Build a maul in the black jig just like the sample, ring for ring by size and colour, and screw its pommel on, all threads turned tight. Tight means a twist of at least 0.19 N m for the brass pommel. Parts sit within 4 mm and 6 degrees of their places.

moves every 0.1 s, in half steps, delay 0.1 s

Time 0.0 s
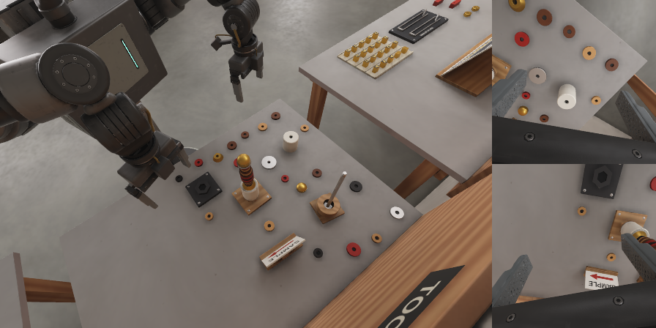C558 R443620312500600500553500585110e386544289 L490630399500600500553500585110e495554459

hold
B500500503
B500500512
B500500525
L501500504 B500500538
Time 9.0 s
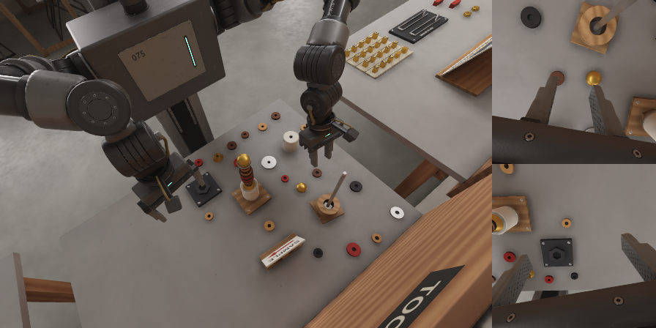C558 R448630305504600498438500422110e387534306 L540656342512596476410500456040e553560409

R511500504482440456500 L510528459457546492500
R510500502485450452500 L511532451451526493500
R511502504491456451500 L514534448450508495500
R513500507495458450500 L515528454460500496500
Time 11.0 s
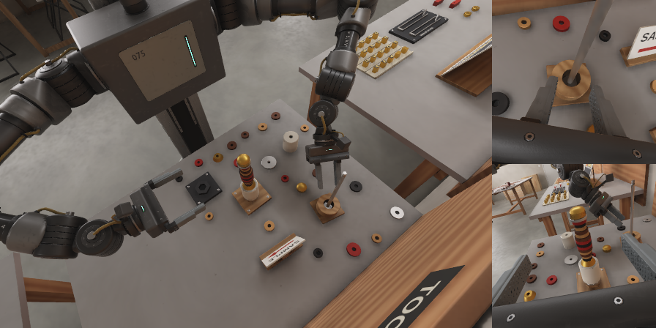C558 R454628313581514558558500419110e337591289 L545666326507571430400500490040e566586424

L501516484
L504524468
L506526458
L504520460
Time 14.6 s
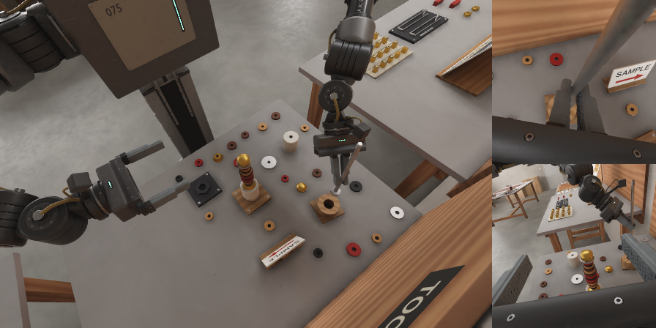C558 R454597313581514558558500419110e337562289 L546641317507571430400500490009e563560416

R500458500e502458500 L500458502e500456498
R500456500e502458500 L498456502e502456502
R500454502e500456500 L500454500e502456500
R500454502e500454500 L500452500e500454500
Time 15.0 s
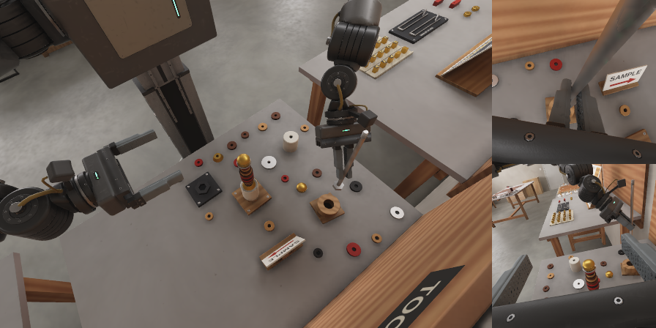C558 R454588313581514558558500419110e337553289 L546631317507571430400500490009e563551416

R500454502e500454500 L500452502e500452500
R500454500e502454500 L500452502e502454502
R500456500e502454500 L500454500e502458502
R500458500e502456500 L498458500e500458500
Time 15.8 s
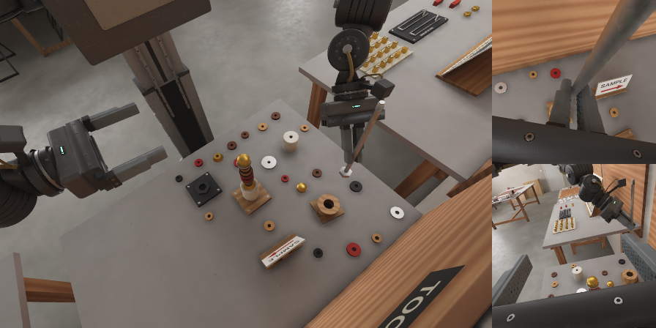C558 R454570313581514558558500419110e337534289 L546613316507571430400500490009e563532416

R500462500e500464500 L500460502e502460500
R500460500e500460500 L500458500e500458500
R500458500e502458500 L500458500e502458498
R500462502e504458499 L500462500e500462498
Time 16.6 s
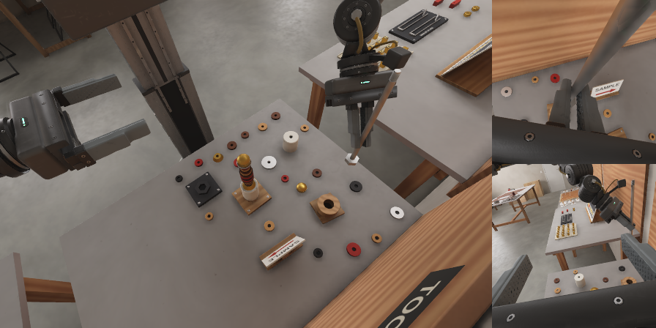C558 R454556313581514557558500419110e338519288 L546600317507571430400500490009e563517415

hold
hold
hold
L488498510498502500500
L472500521500508500500
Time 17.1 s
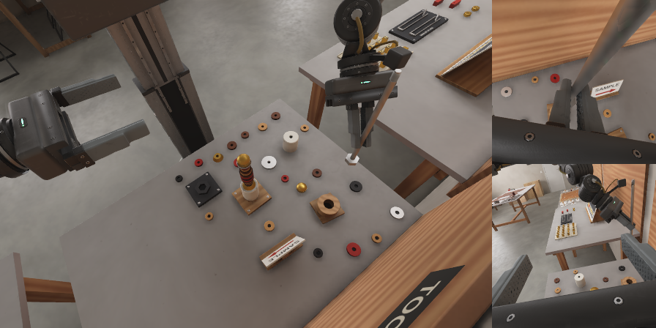C558 R454556313581514558558500419110e338519289 L546600316507571430400500490009e563517415

L442508538500516500500
R500498502 L417518551500526500500
L394530563500534500500
Re500498500 L385536568500542500500e509544526
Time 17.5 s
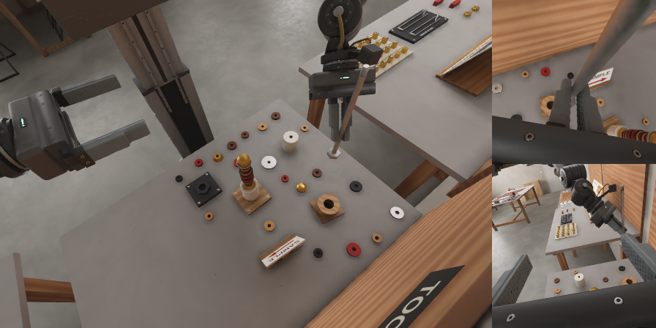C558 R454556313581514558558500419110e338519289 L535602323499571429400500501009e564519419

L379544567500546500500e508554522
L383548561500548502500e500552508
L381554559500548502500e493550493
L379556556500548502500
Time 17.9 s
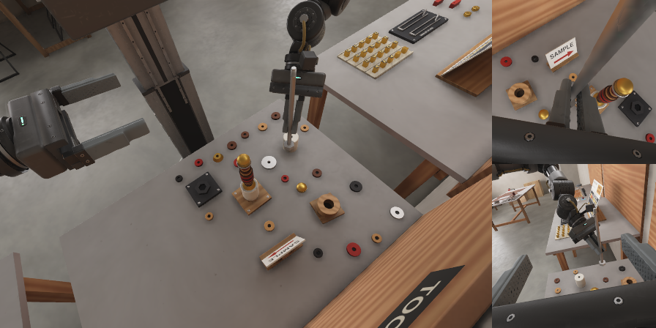C558 R454556313581514558558500419110e338519289 L511611337478571433405501532009e565529422

L380562551500544500500
L383566547500540500500
L387572540500528500500e465590471
L393576528500516500500e456602473
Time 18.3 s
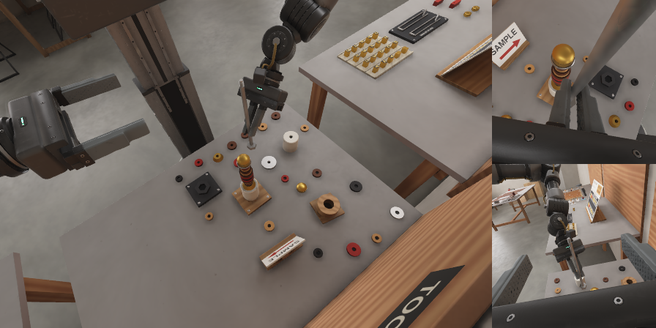C558 R454556313581514557558500419110e338519288 L485624348458571444420501561009e561542416

L397582519e445604469
L400588510e433600465
L407592497500500502500
L413596486
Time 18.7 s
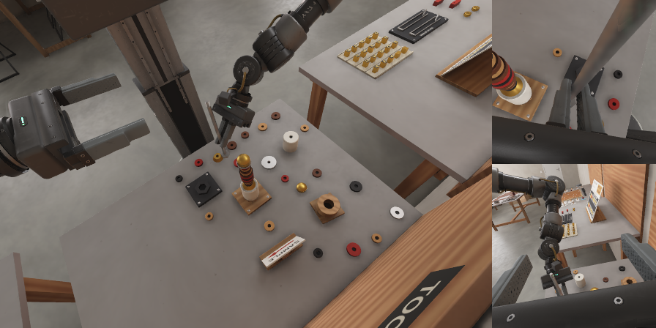C558 R454556313581515557558500419110e338519289 L463642352454571447425501566009e550563409

L425594476500500500500
L440586470
L462562473
L479538480
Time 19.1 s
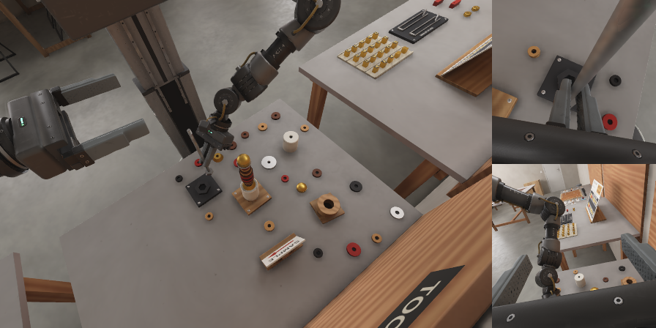C558 R454556313581514557558500419110e338519289 L447661347453571447426500567009e533580404

L494516491
L500504498
hold
hold
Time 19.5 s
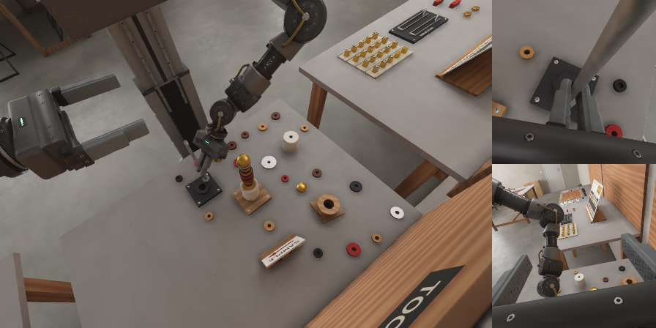C558 R454556313581514558558500419110e338519289 L444666345453571447425500566009e528584402

hold
hold
L494500491
L485500481
L480500476
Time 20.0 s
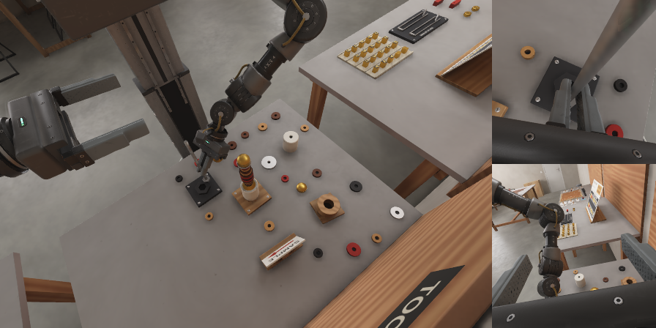C558 R454556313581514557558500419110e338519289 L444667344453571447425500566009e527584402

L482502478
L487504483
L492506490
L496506497
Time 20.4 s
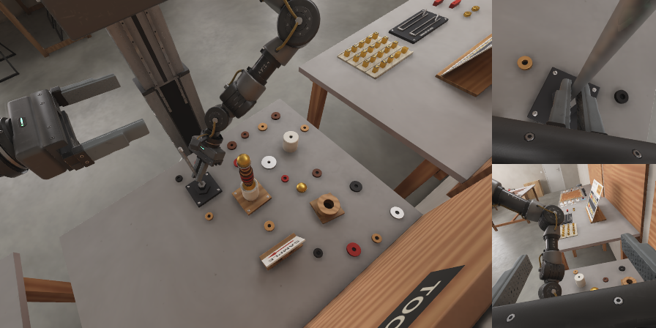C558 R453556313581514558558500419110e338519289 L440667339453571447425500566009e523584399

L500508502
L502512502
L500514500
L500508500
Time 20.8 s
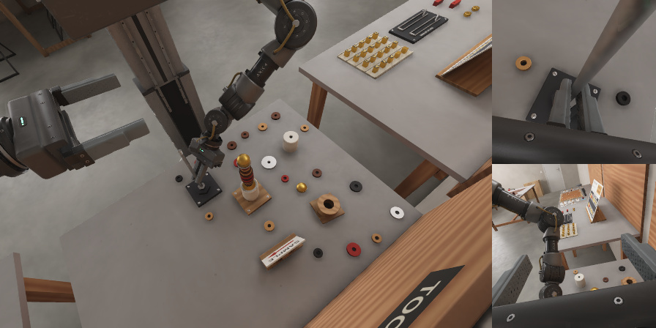C558 R454556313581514557558500419110e338519289 L440669339453571447425500566009e521586399

hold
hold
L500502500
L500504500500500500525
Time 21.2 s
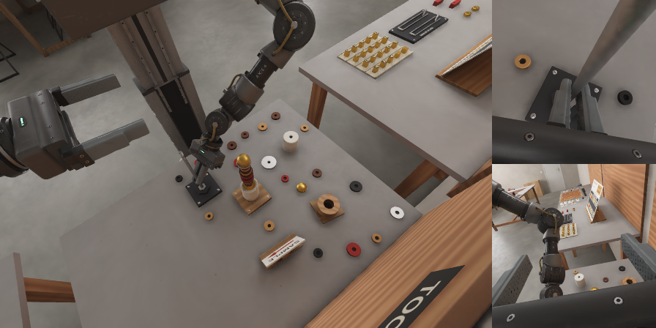C558 R454556313581514558558500419110e338519289 L440671339453571447425500566009e521586399

L500504500
hold
hold
hold
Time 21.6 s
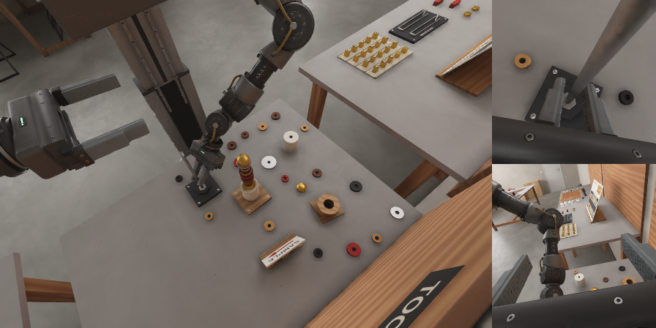C558 R454556313581514557558500419110e338519289 L440671339453571447425500566031e520586399

hold
R502500502500500500466 L502500502500500500540
R510504512500502502500 L508496510500500500540
R524512525497504504500 L517492519500500500528e521490508
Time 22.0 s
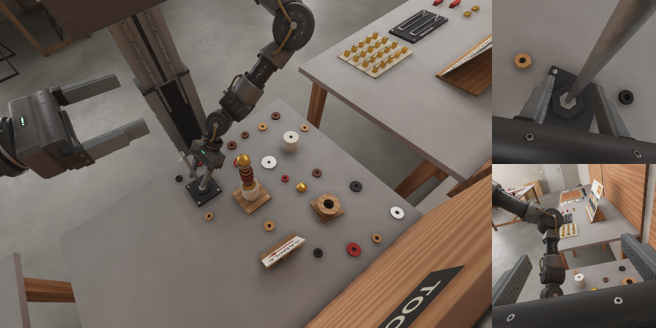C558 R454556313581515557558500419106e338519289 L440671339453571447425500566056e520586399

R544530547495510505500 L536488537e541486520
R563550567495516507500 L557482552e560482536
R573568577494520511500 L586482561e579474554
R574578579493524515500 L607480559500498500500e587470576
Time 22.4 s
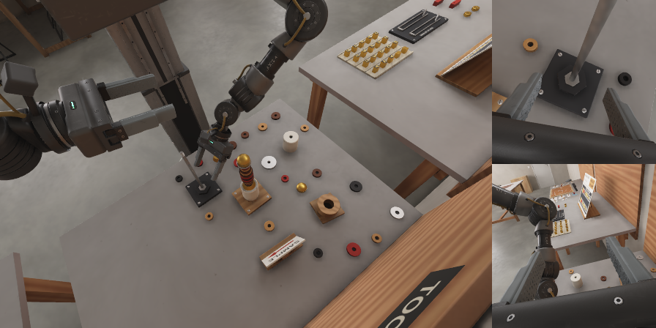C558 R464564324584520550551500414076e345521286 L449668348453571447425500566076e529584404

R571588575493528515500 L617480559e586470592
R566594570493530517500 L621482558500498502500e580462591
R561600566495532517500 L620484555
R557606562494532519500 L622486556500498500500
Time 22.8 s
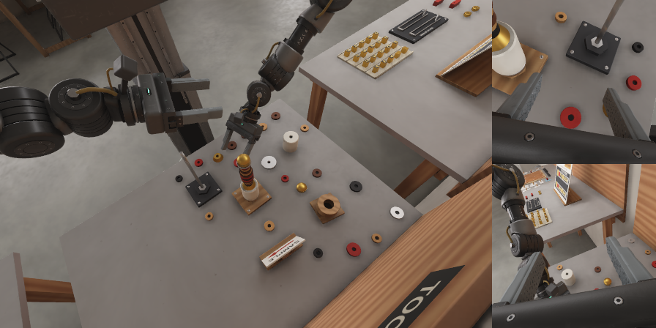C558 R478583339589532532533500406076e366532283 L474664360454571446424500565076e547577421

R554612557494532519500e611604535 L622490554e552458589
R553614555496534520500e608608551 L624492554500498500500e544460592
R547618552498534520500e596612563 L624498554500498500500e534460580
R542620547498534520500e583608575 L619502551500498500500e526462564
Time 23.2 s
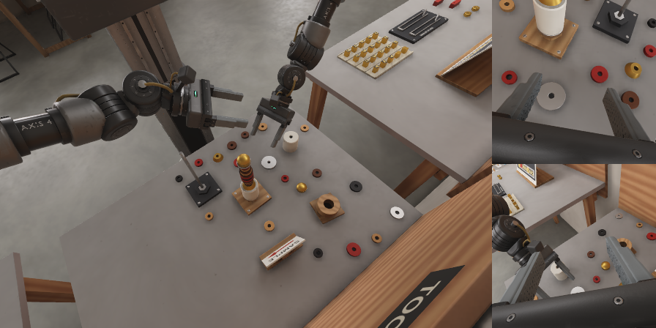C558 R490606351589545510511500401076e389553290 L500662372455571446423500564076e558567439

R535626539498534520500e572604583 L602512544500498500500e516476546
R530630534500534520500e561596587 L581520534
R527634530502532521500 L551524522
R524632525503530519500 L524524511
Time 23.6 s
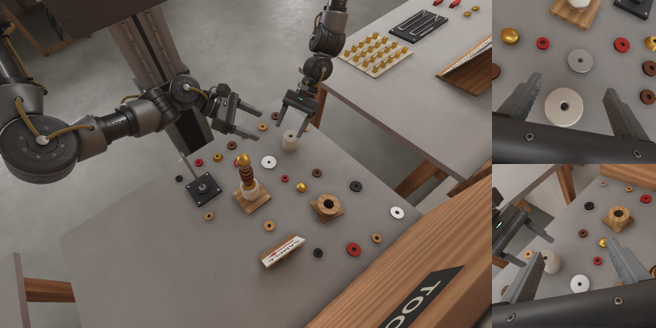C558 R497632360581557489487500401076e405574307 L520665380455571445423500563076e562562450

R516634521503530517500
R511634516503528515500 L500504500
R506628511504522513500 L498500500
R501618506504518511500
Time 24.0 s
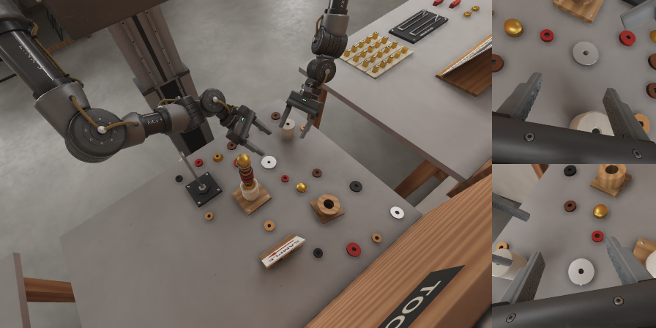C558 R501660364570567475467500406076e411590327 L522668381455571445423500563076e561563450

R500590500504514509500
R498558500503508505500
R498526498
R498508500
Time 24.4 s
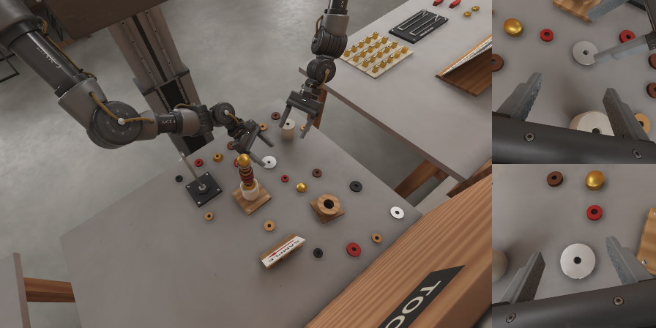C558 R501677365565571471459500409076e412598340 L522668381455571445423500563076e561563450

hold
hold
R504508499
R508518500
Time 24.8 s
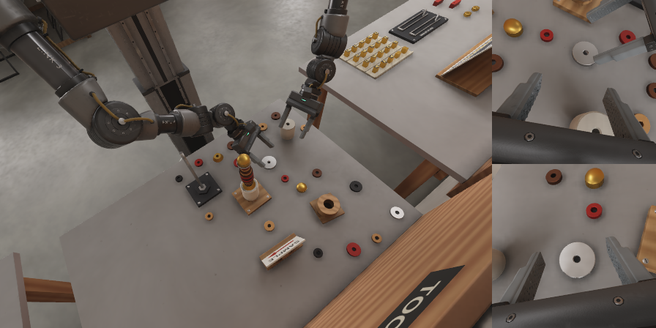C558 R501677364565571471460500409076e412599341 L522668381455571445423500563076e561563450

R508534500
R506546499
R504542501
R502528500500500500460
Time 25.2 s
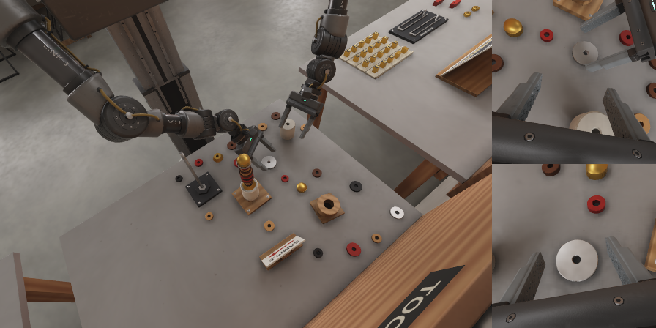C558 R503685364565571471460500409076e413600347 L522668381455571445423500563076e561563450

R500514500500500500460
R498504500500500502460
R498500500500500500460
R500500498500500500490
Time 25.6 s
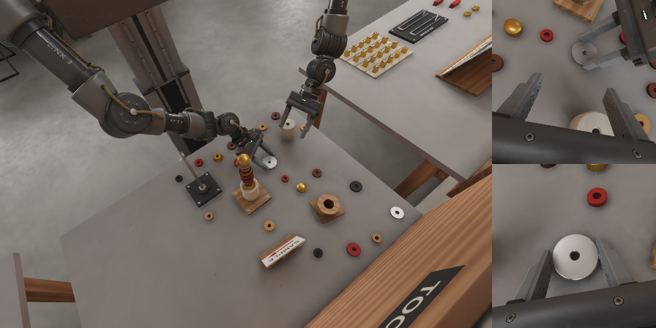C558 R503688365564571471460500408054e414601350 L522668381455571445423500563076e561563450

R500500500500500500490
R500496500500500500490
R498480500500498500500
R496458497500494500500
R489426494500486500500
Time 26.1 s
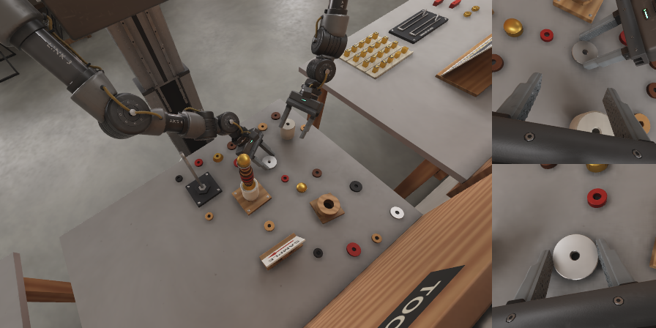C558 R503686365565571472460500408054e414601349 L522668381455571445423500563076e561563450

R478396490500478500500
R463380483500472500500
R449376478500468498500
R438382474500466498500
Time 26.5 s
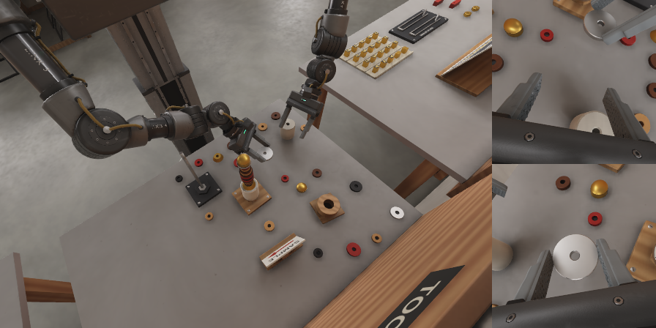C558 R498667362568571481473499404054e408593328 L522668381455571445423500563076e561563450

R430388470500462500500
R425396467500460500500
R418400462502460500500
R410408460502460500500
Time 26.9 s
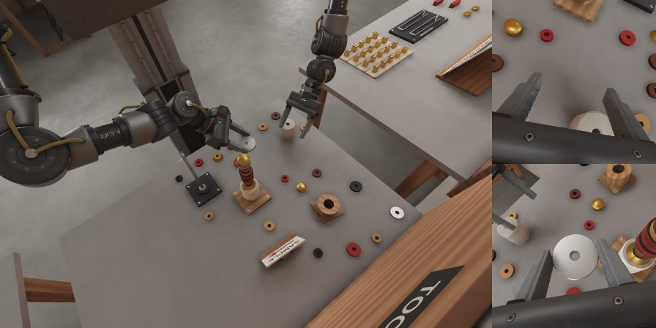C558 R484643356571571499499499400054e394577305 L522668381455571445423500563076e561563450

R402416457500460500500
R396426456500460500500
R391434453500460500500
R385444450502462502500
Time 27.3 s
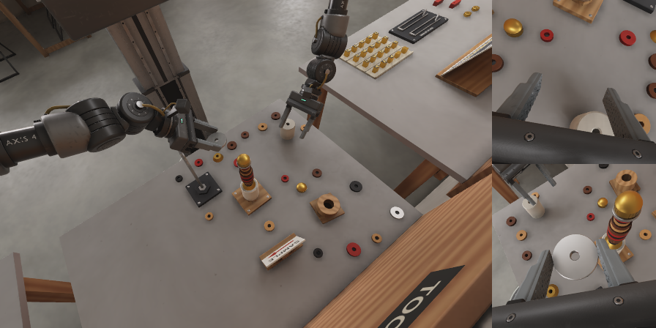C558 R464626347568571519527499404054e374556290 L522668381455571445423500563076e561563450

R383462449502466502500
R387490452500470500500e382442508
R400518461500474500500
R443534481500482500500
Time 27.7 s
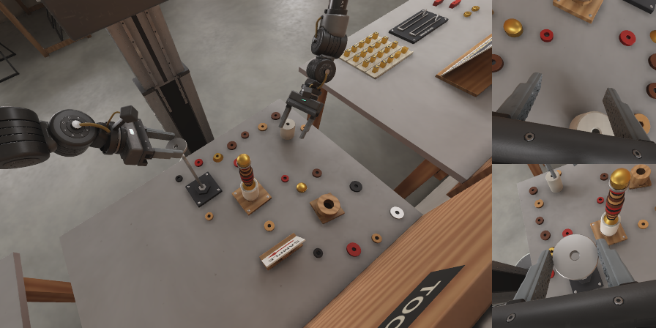C558 R441618337561571535550500413054e348540287 L522668381455571445423500563076e561563450

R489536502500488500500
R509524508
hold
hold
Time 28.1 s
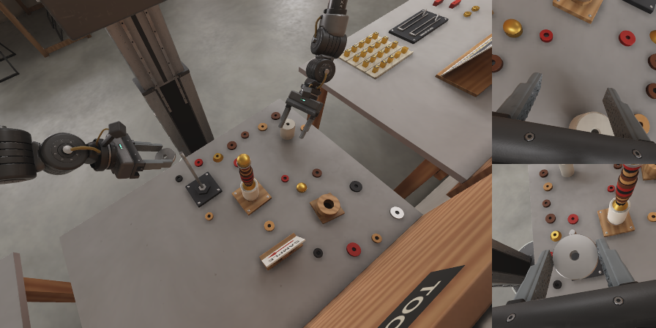C558 R434624335558571541558500419054e344542289 L522668381455571445423500563076e561563450

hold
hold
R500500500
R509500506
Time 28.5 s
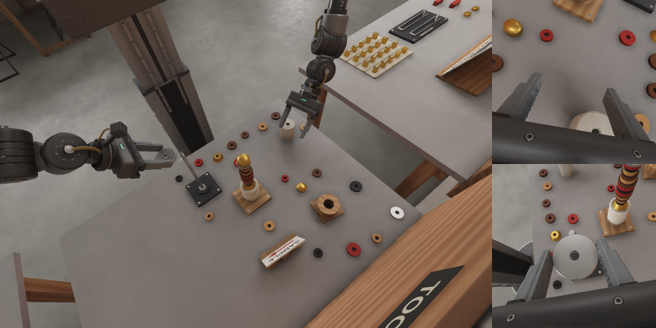C558 R434624335558571541558499419054e344542289 L522668381455571445423500563076e561563450

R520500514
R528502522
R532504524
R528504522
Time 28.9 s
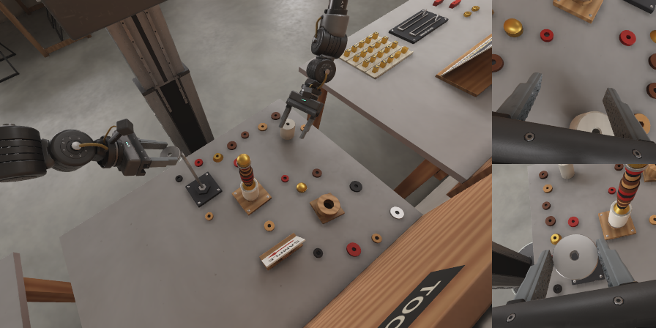C558 R438625338557571541558500419054e348543288 L522668381455571445423500563076e561563450

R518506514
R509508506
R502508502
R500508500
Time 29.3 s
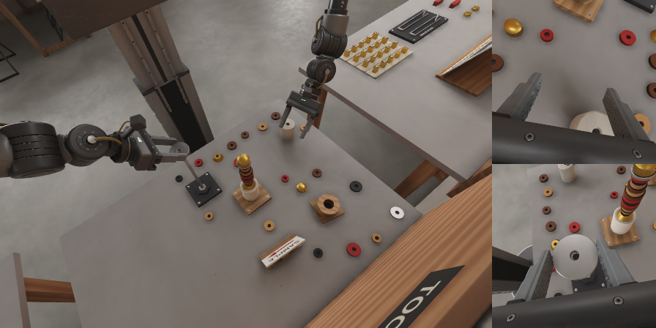C558 R442626341557571541558500419054e353546288 L522668381455571445423500563076e561563450

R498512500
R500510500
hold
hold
